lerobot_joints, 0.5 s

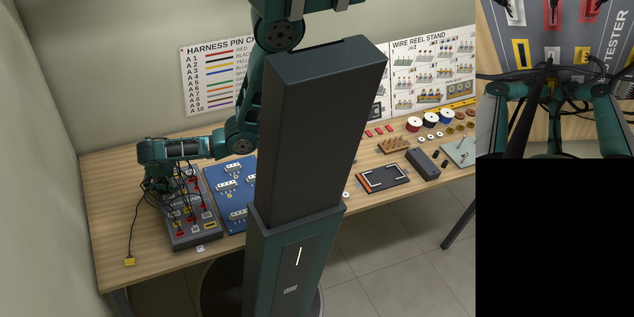R joints -72 6 79 -36 -93 -76, 234 279 832, -4 3 -100, -85 52 5, 7, tips 0 -18 137, 7 4 136, -8 5 135. Torso joints 828. Base. Camera -630 386 1924, 61 -26 -75, -38 -93 2
{"j1.pos": -71.5, "j2.pos": 5.5, "j3.pos": 78.9, "j4.pos": -36.3, "j5.pos": -92.7, "j6.pos": -76.1, "grip.pos": 5, "thumb_x.pos": 0.0, "thumb_y.pos": -18.3, "thumb_z.pos": 137.0, "index_x.pos": 7.1, "index_y.pos": 4.1, "index_z.pos": 136.3, "middle_x.pos": -8.0, "middle_y.pos": 4.6, "middle_z.pos": 134.8, "t1.pos": 828.1, "forward.pos": 0.0, "left.pos": 0.0, "turn_left.pos": 0.0}

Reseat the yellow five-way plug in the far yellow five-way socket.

{"j1.pos": -68.8, "j2.pos": 3.7, "j3.pos": 81.3, "j4.pos": -34.2, "j5.pos": -90.2, "j6.pos": -77.8, "grip.pos": 14, "thumb_x.pos": 0.0, "thumb_y.pos": -17.5, "thumb_z.pos": 136.4, "index_x.pos": 15.8, "index_y.pos": 9.5, "index_z.pos": 136.0, "middle_x.pos": -17.0, "middle_y.pos": 9.5, "middle_z.pos": 136.5, "t1.pos": 827.8, "forward.pos": 0.0, "left.pos": 0.0, "turn_left.pos": 0.0}
